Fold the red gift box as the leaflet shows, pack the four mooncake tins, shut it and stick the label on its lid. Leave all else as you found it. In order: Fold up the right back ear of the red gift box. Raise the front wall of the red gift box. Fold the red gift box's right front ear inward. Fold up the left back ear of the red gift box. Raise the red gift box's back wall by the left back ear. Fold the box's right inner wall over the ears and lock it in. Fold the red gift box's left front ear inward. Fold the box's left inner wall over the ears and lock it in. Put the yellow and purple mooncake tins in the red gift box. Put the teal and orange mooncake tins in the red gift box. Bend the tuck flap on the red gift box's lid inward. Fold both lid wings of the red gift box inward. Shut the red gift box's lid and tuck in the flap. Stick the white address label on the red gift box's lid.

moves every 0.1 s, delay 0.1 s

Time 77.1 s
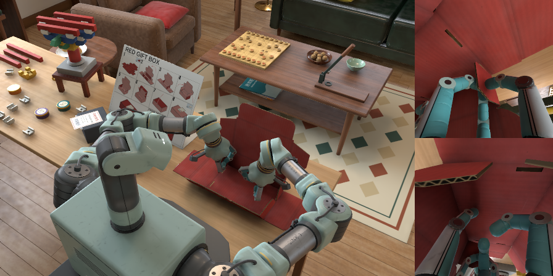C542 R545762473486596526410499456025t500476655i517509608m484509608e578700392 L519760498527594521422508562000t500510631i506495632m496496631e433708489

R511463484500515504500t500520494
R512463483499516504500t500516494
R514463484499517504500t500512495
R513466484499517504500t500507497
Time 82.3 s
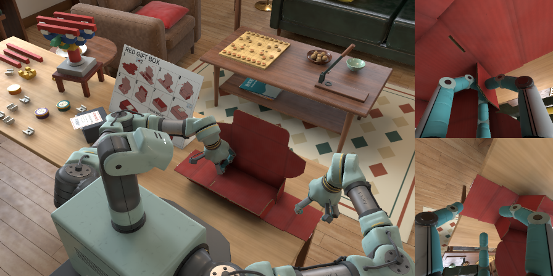C542 R583746436483596521422474557063t500452646i531518637m470517637e598695353 L518762497527594522423508563000t500510631i506495632m496496631e432709489

R501501500499499501500t500512491i496498495m504498496
R501501500t500511488i497498498m502499498
R501501501t500512491m501499500
R501501501t500509498i493496497m507496497
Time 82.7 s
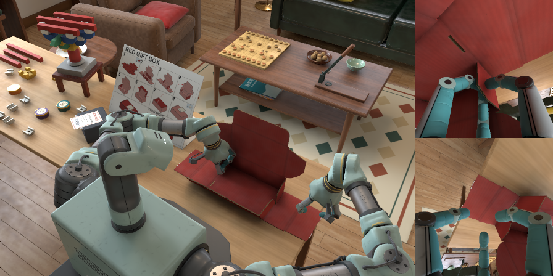C542 R584747436482596520422474556045t500467635i525515632m475515632e597695354 L518762497527594522423508563000t500510631i506495632m496496632e432709489

R501501501t500497504i499499500m501499500
R501501500499500500500t500498500
R501501500499500501500t500500496
R501501500t500504495i501501501
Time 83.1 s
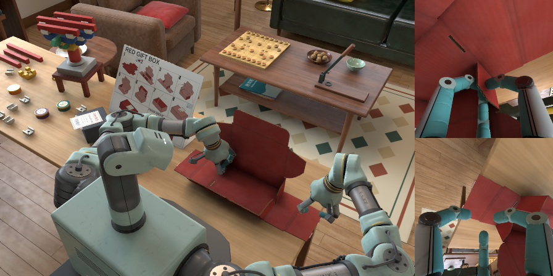C542 R585748437482596520422474556041t500468635i524513632m476513632e597695355 L518762497527594522423508563000t500510631i506495632m496496631e432709489

R501501501t500501498i498499499m502499499
R501501501t500506497i489494494m511494494
R501501501499499500500t500502500i500501500m499501500
R501501500499499501500i503502502m497502502
